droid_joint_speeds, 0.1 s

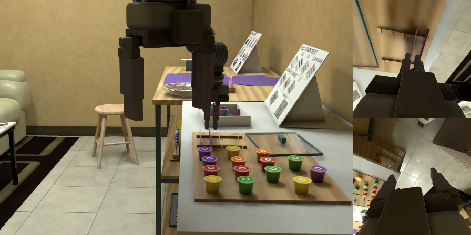R joints 82 25 -107 65 -69 2 131, 578 -213 278, 0 0 -100, 0 -100 0, 94. L joints -51 -2 12 110 -17 -58 -33, 84 297 66, 1 0 -100, -62 -78 0, 14. Torso joints 679. Base. Camera 1000 -517 389, -78 58 -24, 60 80 1

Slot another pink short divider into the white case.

[0.00, 0.00, 0.00, -0.01, 0.00, 0.00, 0.00, 0.00, 0.20, 0.10, -0.16, -0.39, 0.23, 0.17, -0.07, 0.85, 0.001, 0.000, 0.000, 0.00]
